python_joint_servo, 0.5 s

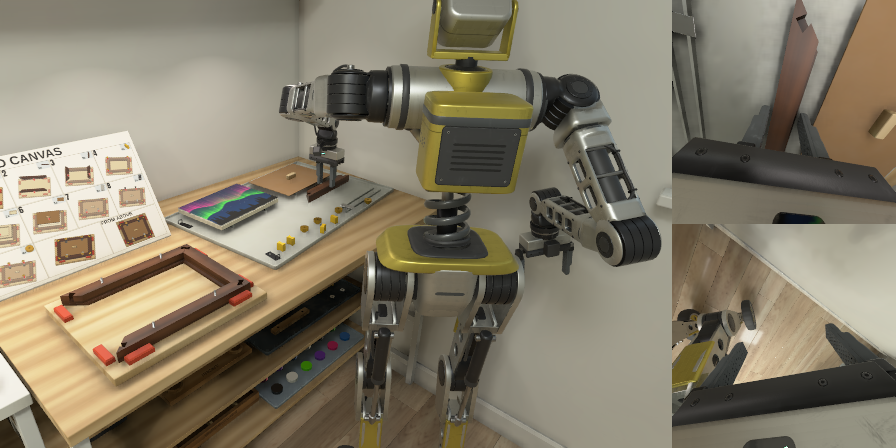R joints -52 12 5 135 0 -85 0, 113 -308 -15, -1 -20 -98, 11 -97 20, 110. L joints 74 29 -100 49 91 -67 -13, 564 268 38, 0 0 -100, 56 83 0, 40. Torso joints 483. Base. Camera -899 259 637, 89 -2 -46, 0 -100 4
right.servo_j([-0.909, 0.206, 0.093, 2.360, 0.001, -1.486, -0.004])
right.gripper.move(0.110)
left.servo_j([1.286, 0.498, -1.742, 0.851, 1.582, -1.173, -0.219])
left.gripper.move(0.040)
torso.move(0.483)
base.move(0.000, 0.000, 0.000)

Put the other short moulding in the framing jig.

left.servo_j([1.264, 0.481, -1.737, 0.820, 1.578, -1.155, -0.232])
